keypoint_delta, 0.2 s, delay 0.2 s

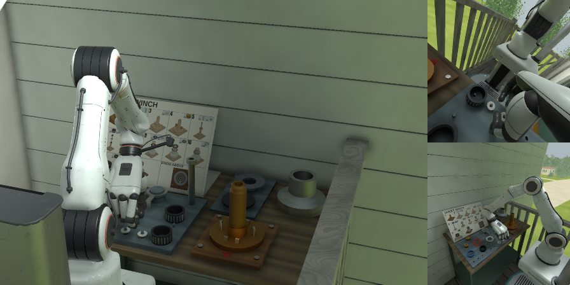R -213 893 1388, 9 100 -2, -17 0 -99, 13, tips 24 42 155, 25 91 156, 9 62 106, -14 57 94, -30 56 85. Base. Camera 952, 0 42 91, 100 -1 0

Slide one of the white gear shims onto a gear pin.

R506516492501499504499499495t500500500i500500500m499500500r500500500l500500500 B500500500
